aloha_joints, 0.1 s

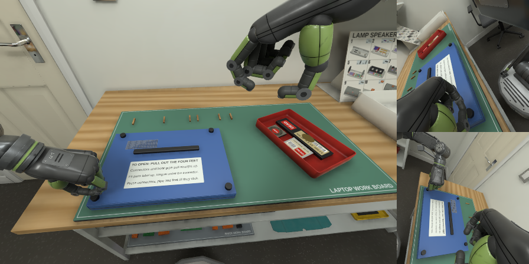R joints 135 55 -79 116 126 -82 19, 298 -131 1081, 1 0 -100, 57 82 0, 18, tips 17 24 106, 17 70 108, 7 44 74, -10 40 66, -21 39 59. L joints 58 76 -45 129 116 -75 -37, 310 214 837, 0 -1 -100, -4 100 -1, 0, tips 17 -40 106, 20 -50 107, 7 -45 63, -10 -43 56, -22 -42 51. Torso joints 228. Base. Head -7 43. Camera 102 -10 1202, 72 -9 -68, -12 -99 0
[1.017, 1.329, -0.779, 2.246, 2.020, -1.317, -0.653, 0.00, 0.017, -0.040, 0.106, 0.020, -0.050, 0.107, 0.007, -0.045, 0.063, -0.010, -0.043, 0.056, -0.022, -0.042, 0.051, 2.362, 0.965, -1.381, 2.026, 2.207, -1.433, 0.328, 0.18, 0.017, 0.024, 0.106, 0.017, 0.070, 0.108, 0.007, 0.044, 0.074, -0.010, 0.040, 0.066, -0.021, 0.039, 0.059, 0.228, 0.000, 0.000, 0.000, -0.123, 0.752]

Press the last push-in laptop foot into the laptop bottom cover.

[1.032, 1.324, -0.770, 2.241, 2.032, -1.333, -0.644, 0.00, 0.018, -0.046, 0.104, 0.020, -0.047, 0.105, 0.007, -0.044, 0.065, -0.010, -0.042, 0.058, -0.022, -0.042, 0.052, 2.362, 0.966, -1.381, 2.027, 2.207, -1.432, 0.328, 0.19, 0.017, 0.024, 0.106, 0.017, 0.070, 0.108, 0.007, 0.044, 0.074, -0.010, 0.040, 0.065, -0.021, 0.039, 0.059, 0.228, 0.000, 0.000, 0.000, -0.122, 0.752]
